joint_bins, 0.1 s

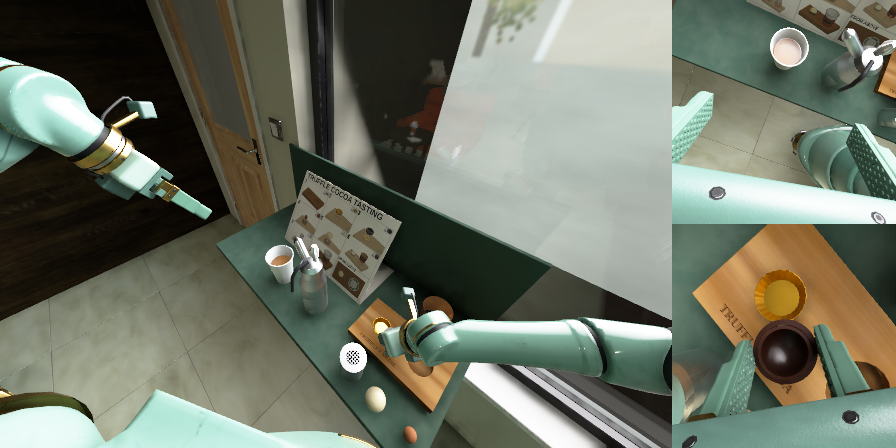R joints 69 28 -112 111 52 -68 -91, 373 -54 84, 33 23 -91, 55 -84 -1, 49. L joints -4 82 32 126 -123 109 -22, 367 395 427, 42 -16 -90, -35 -94 1, 110. Torso joints 494. Base. Head 15 42. Camera 106 23 679, 72 20 -67, 27 -96 0

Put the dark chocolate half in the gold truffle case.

129 124 129 122 131 131 124 102 128 128 128 128 128 128 128 255 128 128 128 128 128 128
